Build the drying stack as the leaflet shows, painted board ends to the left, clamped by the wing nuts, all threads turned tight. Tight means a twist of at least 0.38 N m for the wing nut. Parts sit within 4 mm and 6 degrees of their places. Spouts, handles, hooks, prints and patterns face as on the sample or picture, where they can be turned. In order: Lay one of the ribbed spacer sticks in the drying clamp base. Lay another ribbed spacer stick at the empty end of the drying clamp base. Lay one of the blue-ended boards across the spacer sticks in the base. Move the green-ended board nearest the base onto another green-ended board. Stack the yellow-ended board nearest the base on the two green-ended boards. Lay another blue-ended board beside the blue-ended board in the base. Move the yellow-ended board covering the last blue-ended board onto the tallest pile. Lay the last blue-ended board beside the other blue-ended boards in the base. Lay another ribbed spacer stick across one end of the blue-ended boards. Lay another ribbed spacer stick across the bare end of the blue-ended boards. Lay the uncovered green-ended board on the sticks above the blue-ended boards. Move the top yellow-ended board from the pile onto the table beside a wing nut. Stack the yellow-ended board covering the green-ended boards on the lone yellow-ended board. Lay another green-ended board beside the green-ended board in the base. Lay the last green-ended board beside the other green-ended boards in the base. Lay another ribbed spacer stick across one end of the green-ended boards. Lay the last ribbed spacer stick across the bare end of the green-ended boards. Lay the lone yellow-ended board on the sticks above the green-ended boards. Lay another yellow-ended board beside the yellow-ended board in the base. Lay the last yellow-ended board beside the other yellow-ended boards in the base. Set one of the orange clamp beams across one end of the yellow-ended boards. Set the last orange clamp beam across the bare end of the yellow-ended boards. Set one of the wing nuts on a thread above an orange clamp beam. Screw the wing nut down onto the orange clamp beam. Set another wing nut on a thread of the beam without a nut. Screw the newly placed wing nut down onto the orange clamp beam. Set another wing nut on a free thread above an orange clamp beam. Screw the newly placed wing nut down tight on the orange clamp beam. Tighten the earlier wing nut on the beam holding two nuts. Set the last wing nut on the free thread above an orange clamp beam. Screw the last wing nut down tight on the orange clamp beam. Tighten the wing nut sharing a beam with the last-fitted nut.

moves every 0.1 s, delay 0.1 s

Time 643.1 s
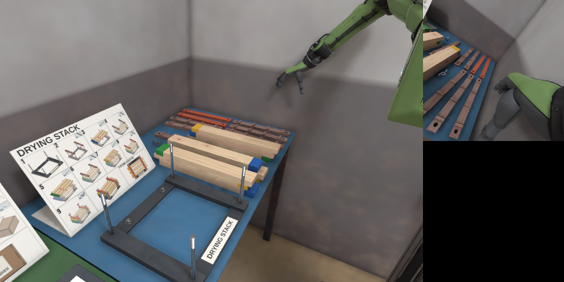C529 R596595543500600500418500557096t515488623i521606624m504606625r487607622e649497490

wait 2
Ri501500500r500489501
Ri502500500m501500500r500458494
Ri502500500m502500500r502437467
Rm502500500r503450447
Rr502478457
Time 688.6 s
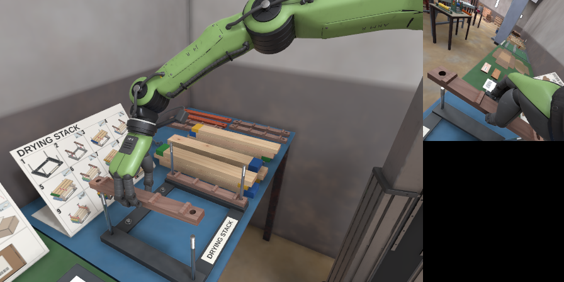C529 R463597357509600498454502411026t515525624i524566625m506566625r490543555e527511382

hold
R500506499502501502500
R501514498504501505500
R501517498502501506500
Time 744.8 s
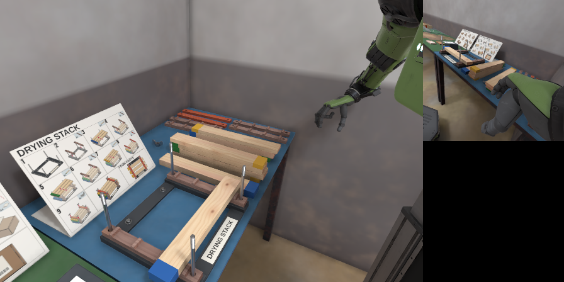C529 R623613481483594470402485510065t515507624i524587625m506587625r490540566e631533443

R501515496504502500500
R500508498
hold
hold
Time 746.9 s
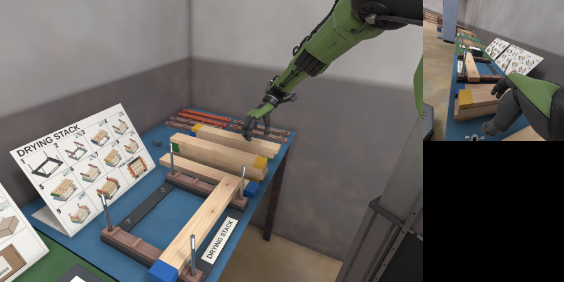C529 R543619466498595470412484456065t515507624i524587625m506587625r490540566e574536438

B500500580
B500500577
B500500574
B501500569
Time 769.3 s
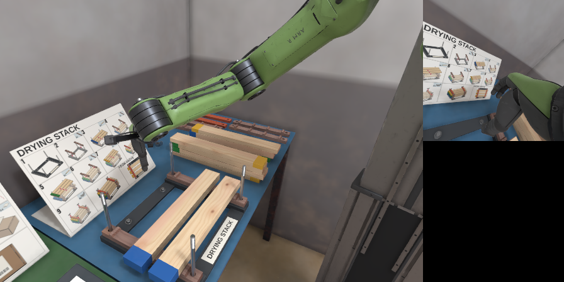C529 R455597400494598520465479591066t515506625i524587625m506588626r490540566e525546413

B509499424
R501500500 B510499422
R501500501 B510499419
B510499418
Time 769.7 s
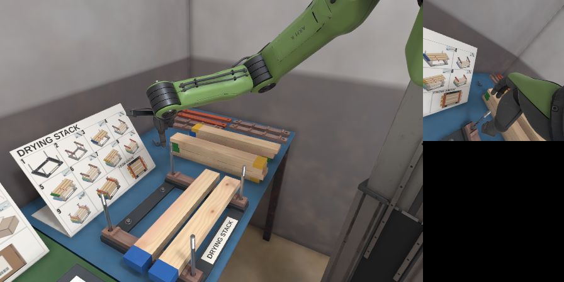C529 R463597428498598520484480597066t515506625i524587625m506588626r490540566e537546428

B510499419
B510499420
B509499423
B509499426
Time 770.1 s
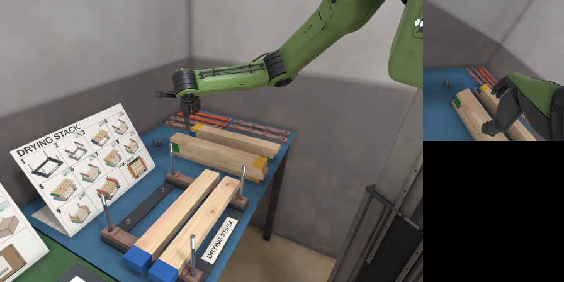C529 R485597464504598520512479597066t515506625i524587625m506588626r490540566e553546442

B508499430
B508499435
B507499441
R500499499 B506499448
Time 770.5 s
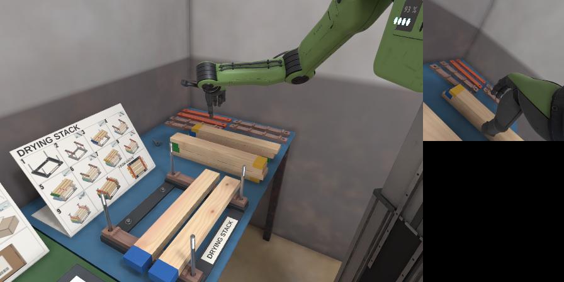C529 R508597486508598519532479593066t515506625i524587625m506588626r490540566e570546451

B505499455
B504499462
B503499471
B502499480
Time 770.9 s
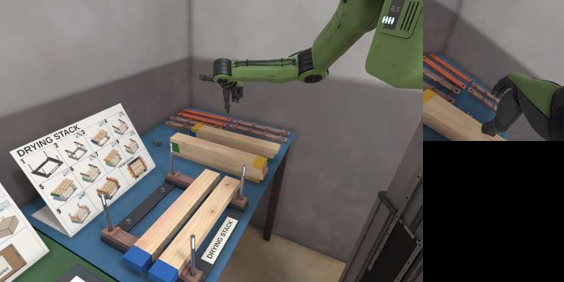C529 R525597497510598518544480587066t515506625i524587625m506588626r490540566e581546454

R499500499500499500500 B501499489
hold
hold
hold
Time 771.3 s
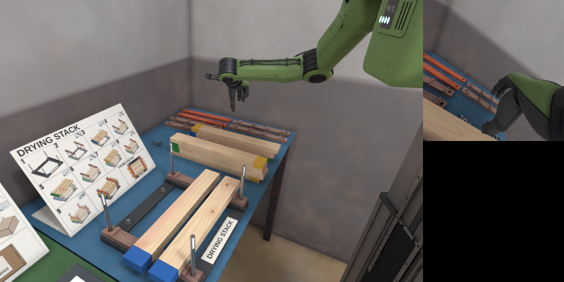C529 R529597500511598517547480586066t515506625i524587625m506588626r490540566e585546455

hold
R499515501498499501500t500498500i500502500m500501500 B500500500
R497532501496499503500
R496545500494499504500
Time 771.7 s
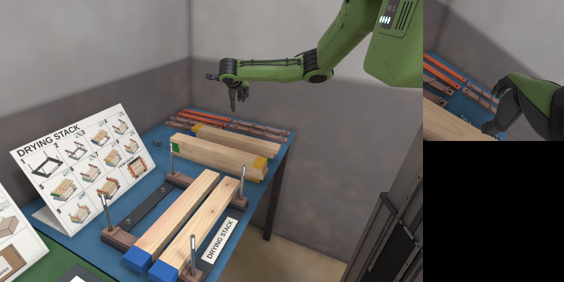C529 R529599500510598516546481586067t515506625i524587625m506588626r490540566e585547454

R497551500493499504500
R499553499493499504500
R500550498494499504500
R500537498495499504500
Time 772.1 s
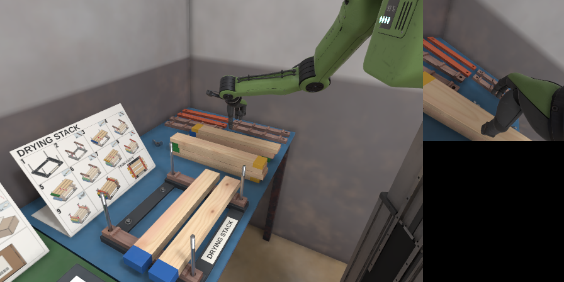C529 R528621500504600506546493588069t515505625i524589625m506589626r490540566e581553448

R501524499497500502500
R500517500498500502500
R500515500498500501500
R500509499499500501500
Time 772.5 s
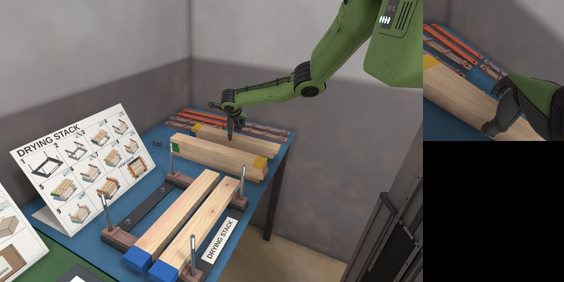C529 R528633499500600500546500589069t515505625i524589625m506589626r490540566e577555444

hold
hold
hold
hold
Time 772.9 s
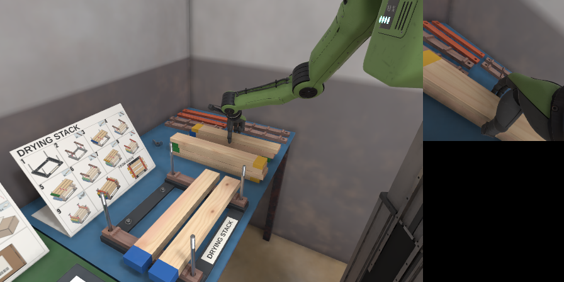C529 R528636499499600499546501589069t515505625i524589625m506589626r490540566e576555443

Rt500503500i500495500m500496500
Rt500504500m500495500
Ri500495500m500495500
Rt500504500i500495500m500495500
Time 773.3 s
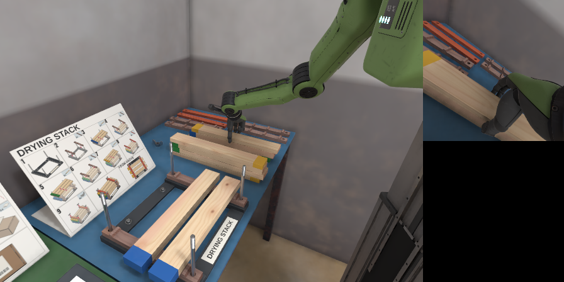C529 R528636499499600499546501589062t515507625i524585625m506585626r490540566e576555444

Rt500504500i500495500m500495500
R500500500i500495500m500495500
Rt500504500i500495500m500494500
Rt501509500i499496500m500496499r500500499
Rt501520498i499492499m500492498r500500497
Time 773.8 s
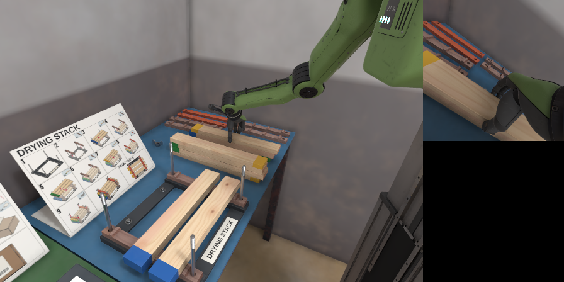C529 R528636499499600499546501589055t515510625i524580625m506580626r490540566e576555444

Rt502529495i498488498m500488496
Rr500500497
Rt502529494i499485498m499485496r500500497
hold
Rr500500497
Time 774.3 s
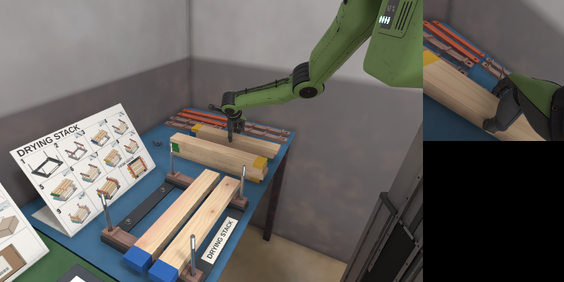C529 R528636499499600499546501589052t515512625i524579625m506579625r490541562e576555444

hold
R500498500r500501497
R500490500501500499500
R500482500502500498500
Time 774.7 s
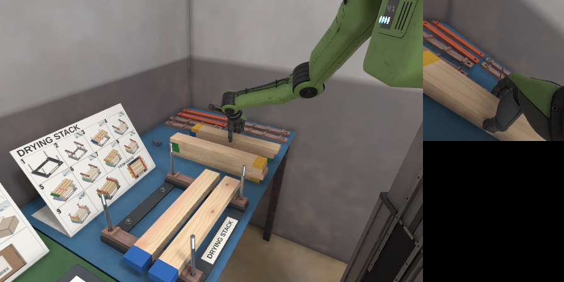C529 R528635499500600500546501589052t515512624i524579625m506579625r490541558e576555444

R499477498503500498500r500501498
R500476496503501498500
R501480492
R502486486501503498500
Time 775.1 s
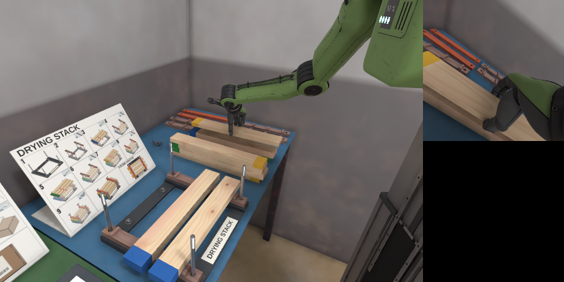C529 R528626498502600504546496588052t515512624i524579626m506579625r490542556e580554446

R504491474499506498500
R505492464499508499500
R504490462500508501500
R502488467500507503500
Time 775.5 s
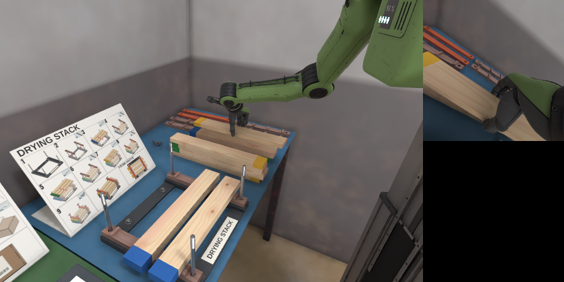C529 R530621487504600503554495584052t515512624i524579626m506579625r490542556e583556444

R500491477500505503500
R499496486
R499500493499501500500
hold
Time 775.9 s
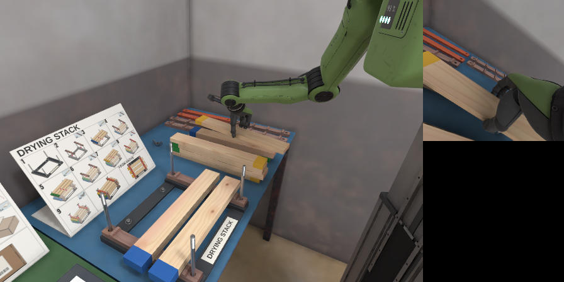C529 R530618478501600503559497581052t515512624i524579626m506579625r490542556e586557441

hold
hold
B500500501
B503500511
B508500528
